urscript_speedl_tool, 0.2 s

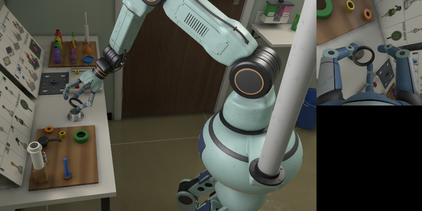R -267 747 918, -63 74 -24, -66 -34 67, 57, tips 0 -39 146, 27 16 145, -33 21 147. Base. Camera 835, 6 63 78, 100 -10 0

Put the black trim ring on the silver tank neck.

speedl(in_tool([0.011, 0.008, 0.014, 0.31, -0.54, 0.03]), a=5)
rq_move(179)
set_thumb([0.000, 0.000, 0.000])
set_index([0.000, 0.000, 0.000])
set_middle([0.000, 0.000, 0.000])
set_base([0.000, 0.000, 0.00])
